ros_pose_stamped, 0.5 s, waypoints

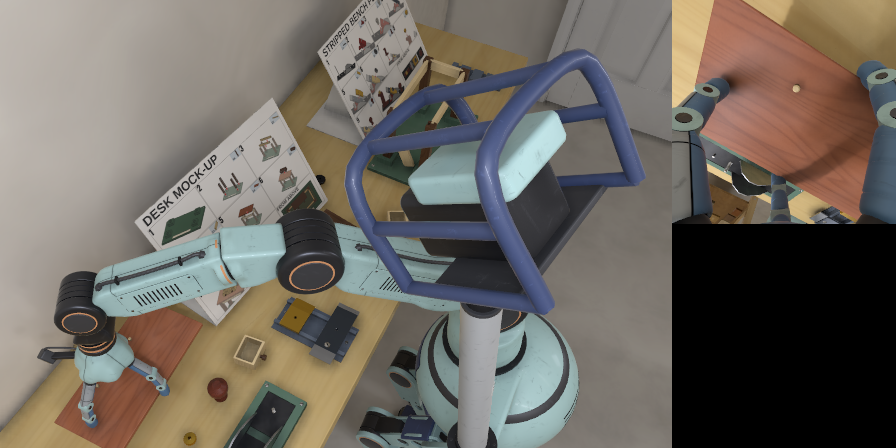R 492 442 121, -3 16 -99, 4 -99 -16, 138, tips 0 -65 151, 75 33 145, -77 36 144. Base. Camera -38 613 1167, 27 -53 -80, -89 -46 1
pose: {position: {x: 0.4922, y: 0.4422, z: 0.1214}, orientation: {x: -0.996, y: -0.021, z: 0.013, w: 0.082}}
gripper: {position: 0.1385}
thumb: {thumb_x: 0.0000, thumb_y: -0.0650, thumb_z: 0.1506}
index: {index_x: 0.0747, index_y: 0.0333, index_z: 0.1454}
middle: {middle_x: -0.0770, middle_y: 0.0359, middle_z: 0.1437}
base: {forward: 0.0000, left: 0.0000, turn_left: 0.000}

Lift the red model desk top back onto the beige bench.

pose: {position: {x: 0.5288, y: 0.4494, z: 0.0429}, orientation: {x: -0.995, y: 0.012, z: 0.000, w: 0.096}}
gripper: {position: 0.1236}
thumb: {thumb_x: 0.0000, thumb_y: -0.0646, thumb_z: 0.1507}
index: {index_x: 0.0492, index_y: 0.0291, index_z: 0.1518}
middle: {middle_x: -0.0520, middle_y: 0.0306, middle_z: 0.1504}
base: {forward: -0.0001, left: -0.0001, turn_left: 0.000}
